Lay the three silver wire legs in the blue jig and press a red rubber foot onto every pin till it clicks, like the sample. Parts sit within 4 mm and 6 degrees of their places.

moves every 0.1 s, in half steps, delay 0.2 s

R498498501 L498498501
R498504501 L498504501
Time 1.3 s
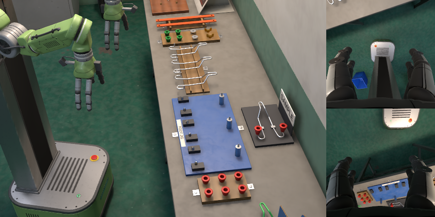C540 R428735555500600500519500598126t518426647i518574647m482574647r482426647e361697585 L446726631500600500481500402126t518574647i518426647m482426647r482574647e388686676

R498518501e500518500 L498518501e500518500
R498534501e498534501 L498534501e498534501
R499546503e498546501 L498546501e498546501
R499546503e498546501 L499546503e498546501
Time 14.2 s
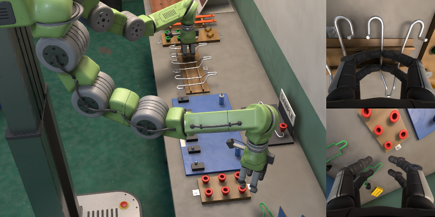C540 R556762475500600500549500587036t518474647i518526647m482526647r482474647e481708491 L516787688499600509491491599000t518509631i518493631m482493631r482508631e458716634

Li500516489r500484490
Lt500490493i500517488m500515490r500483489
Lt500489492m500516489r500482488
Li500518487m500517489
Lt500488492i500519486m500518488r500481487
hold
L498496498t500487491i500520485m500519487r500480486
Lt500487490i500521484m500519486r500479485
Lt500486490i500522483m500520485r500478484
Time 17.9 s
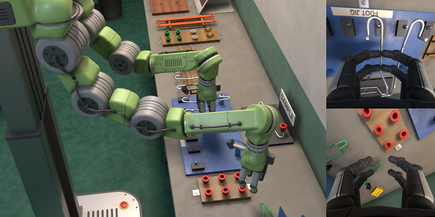C540 R556762475500600500549500587036t518474647i518526647m482526647r482474647e481708491 L528773568498599513490487599000t520508631i518493631m482493631r482508631e457721586

L501528470
L500522488
L498508500
L498502504
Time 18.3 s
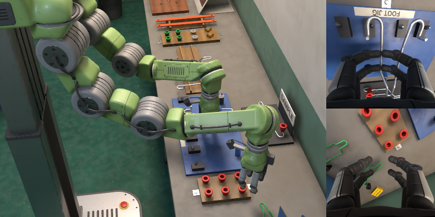C540 R556762475500600500549500587036t518474647i518526647m482526647r482474647e481708491 L529777557498599513490487599000t520508631i518493631m482493631r482508631e460719581

hold
hold
hold
hold
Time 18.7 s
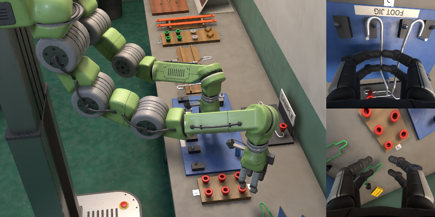C540 R556762475500600500549500587036t518474647i518526647m482526647r482474647e481708491 L529779556499599512490488599000t520508631i518493631m482493631r482508631e460720581

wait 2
L496496504
hold
L498498502
hold
L498500502
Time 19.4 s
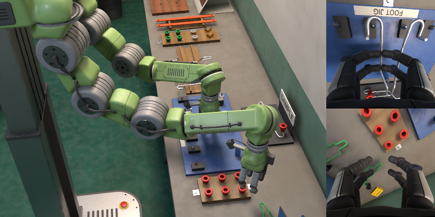C540 R556762475500600500549500587036t518474647i518526647m482526647r482474647e481708491 L529779557499599512490488599000t520508631i518493631m482493631r482508631e459720581

L498514502500498494500
L496526502500496490500
L496528502
L496522502
L498518502500500498500
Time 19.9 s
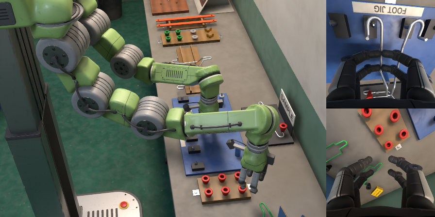C540 R556762475500600500549500587036t518474647i518526647m482526647r482474647e481708491 L529782557502599512489488599000t520508631i518493631m482493631r482508631e458721582

L498518502t499484487i501526479m501524481r501474480
L496512502t499494496i500510494m500510495r500490495
L498504502t500501500i500500501m500500501r500500501
Lt500502500i500499500m500499500r500501500
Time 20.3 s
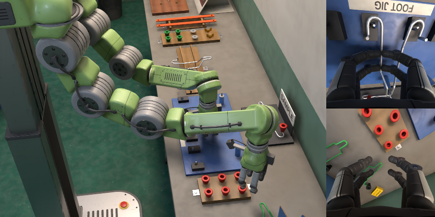C540 R556762475500600500549500587036t518474647i518526647m482526647r482474647e481708491 L529787557503599512488488599000t520508631i518493631m482493631r482508631e457722582

Lt500502500i500498500m500498500r500502500
Lt500503500i500497500m500497499r500502499
L496496502t500506500i500492500m500492500r500506500
L498476504i500490499m500490499r500507499
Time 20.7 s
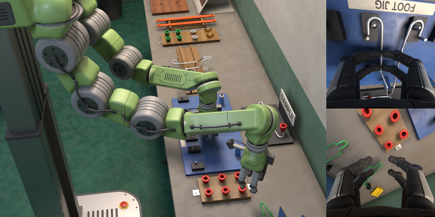C540 R556762475500600500549500587036t518474647i518526647m482526647r482474647e481708491 L529787557503599512488488599002t519510631i518493631m482492631r482510632e457722582

L496456510i500493500m500493500r500505500
L493446538t499501500i500497500m500497500
L492446570
L491464590496500502500
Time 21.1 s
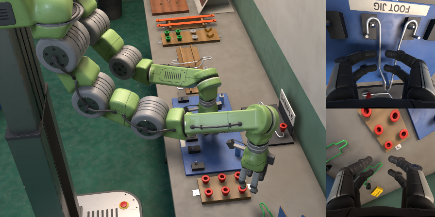C540 R556762475500600500549500587036t518474647i518526647m482526647r482474647e481708491 L529783558503599512488488599016t519516631i518484630m482484631r482516631e456722582

L489484602492500502500
L487494606494500502500
L487498604496500502500
L489498604496502500500
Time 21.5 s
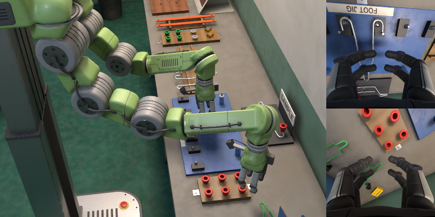C540 R556762475500600500549500587036t518474647i518526647m482526647r482474647e481708491 L528775576503600508488492599017t518516631i518484631m482483631r482516631e452724591

L489500604496502500500
L489500604496500500500
L487500604496500500500
L487498604496500500500
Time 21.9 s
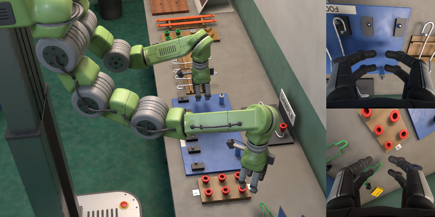C540 R556762475500600500549500587036t518474647i518526647m482526647r482474647e481708491 L525775599503600504489496599017t518516631i518484631m482483631r482516631e448726599

L489498604496500502500
L489498602496500502500
L489498602496500500500
L489500602496500500500
